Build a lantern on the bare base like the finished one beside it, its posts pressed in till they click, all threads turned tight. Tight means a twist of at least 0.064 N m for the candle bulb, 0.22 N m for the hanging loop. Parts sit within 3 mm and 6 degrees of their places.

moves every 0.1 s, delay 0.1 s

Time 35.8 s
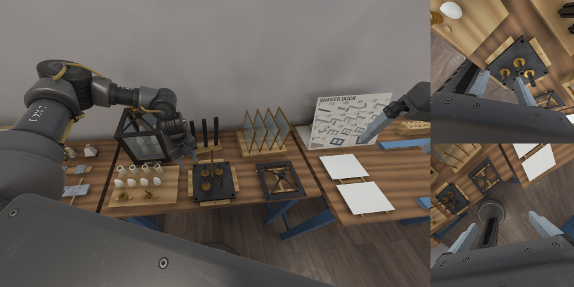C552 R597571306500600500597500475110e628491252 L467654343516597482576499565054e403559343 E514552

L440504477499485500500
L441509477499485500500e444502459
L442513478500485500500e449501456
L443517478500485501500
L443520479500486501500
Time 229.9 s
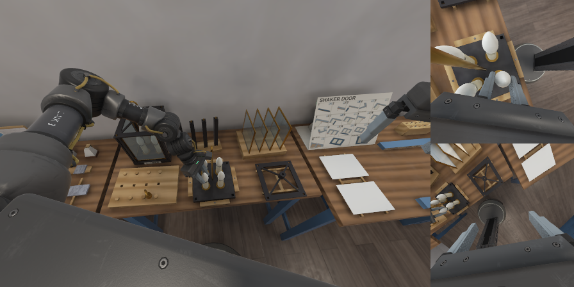C552 R597571306500600500597500475110e628491252 L488665331538590480454500411031e411565346 E514552

hold
hold
L500500501500501500515
hold
hold
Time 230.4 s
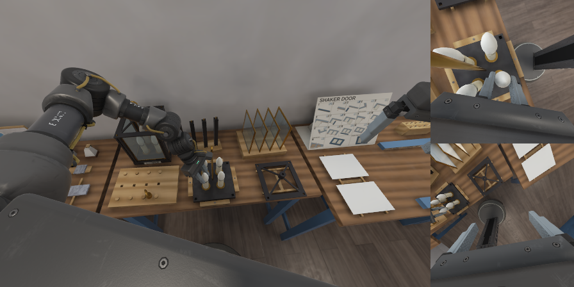C552 R597571306500600500597500475110e628491252 L488665332538590480454500411043e412565346 E514552

hold
L500498499
L500490499
L500479500
L500468500
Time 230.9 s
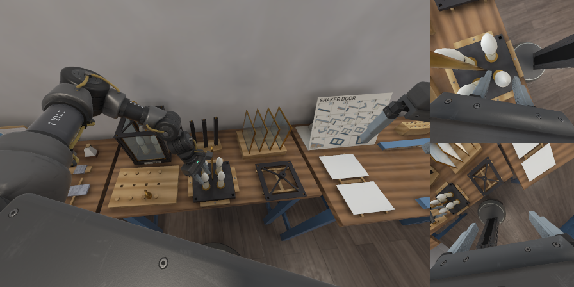C552 R597571306500600500597500475110e628491252 L488662331538590480453500411046e411562346 E514552

L496462502500499501493
L482462511502495504500
L469464524503489506500
L466470538503485509500
L468474548503482511500
